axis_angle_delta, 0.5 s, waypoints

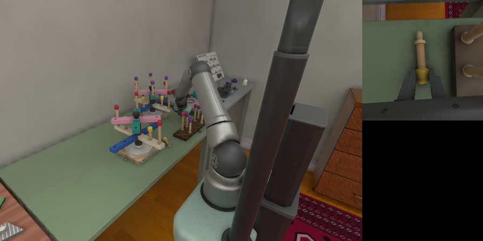R 515 -491 16, 2 -39 -92, -100 -6 0, 21. Base. Camera -98 526 618, 48 -75 -46, -83 -55 4

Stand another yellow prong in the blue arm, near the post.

position: -1.0 3.9 4.9; rotation: 1.00 0.03 -0.04 12.2; gripper: 0.0
base: 0.0 0.0 0.0
